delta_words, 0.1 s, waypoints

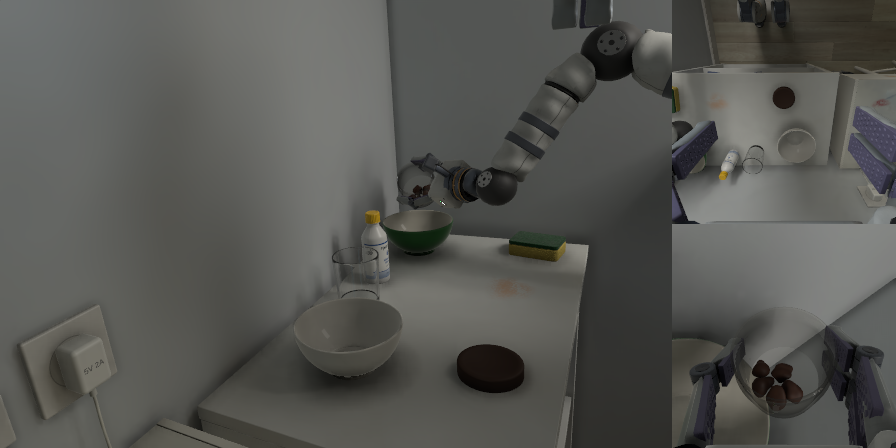R 140 260 1041, -51 12 85, 54 -73 43, 77. L 243 -8 517, 0 100 0, -48 0 -88, 120. Camera 406, -3 31 95, 100 10 0

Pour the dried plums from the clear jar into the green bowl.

R left 2 away 12 tipaway 2 tipright 1 close 5 L right 0 tipaway 0
